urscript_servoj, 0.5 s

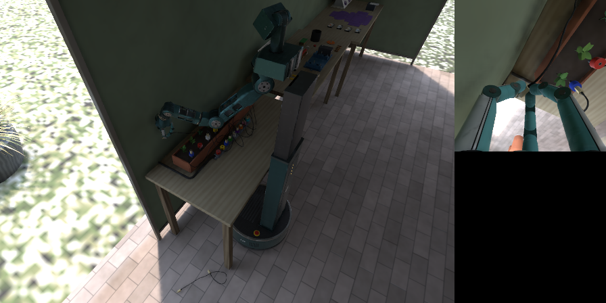R joints -34 40 75 -21 -81 -149, 564 281 1034, 0 0 -100, -100 0 0, 6, tips 0 -18 153, 6 4 149, -8 5 149. Torso joints 789. Base. Camera -397 1081 2154, 37 -57 -73, -85 -53 -1
servoj([-0.5972, 0.7026, 1.3036, -0.3751, -1.4107, -2.5986])
rq_move(244)
set_thumb([0.000, -0.018, 0.153])
set_index([0.006, 0.004, 0.149])
set_middle([-0.008, 0.005, 0.149])
set_torso([0.789])
set_base([0.000, 0.000, 0.0000])

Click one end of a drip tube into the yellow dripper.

servoj([-0.5969, 0.6948, 1.2830, -0.3762, -1.3851, -2.5881])
rq_move(228)
set_thumb([0.000, 0.011, 0.136])
set_index([-0.017, -0.010, 0.130])
set_middle([0.016, -0.009, 0.129])
set_torso([0.834])
set_base([0.000, 0.000, -0.0002])
